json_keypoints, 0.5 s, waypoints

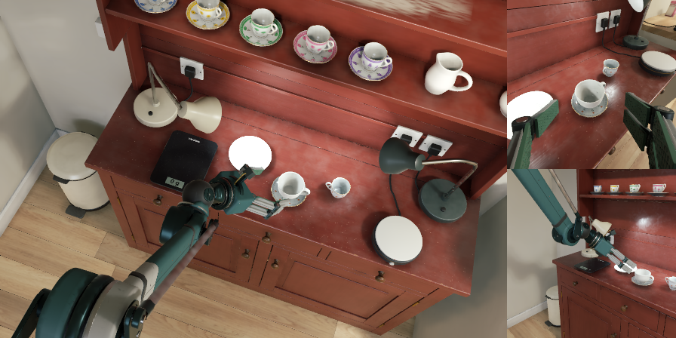R 597 -755 130, 5 -79 -61, -100 -7 1, 125. Camera 69 -314 1475, 40 -28 -88, -45 -89 8
{"arm": {"points": [591.7, -659.6, 202.9, 669.7, -750.2, 129.7, 525.2, -759.7, 130.7]}}

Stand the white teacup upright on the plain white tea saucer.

{"arm": {"points": [596.9, -746.8, 137.7, 680.1, -836.2, 68.9, 536.1, -852.6, 68.7]}}
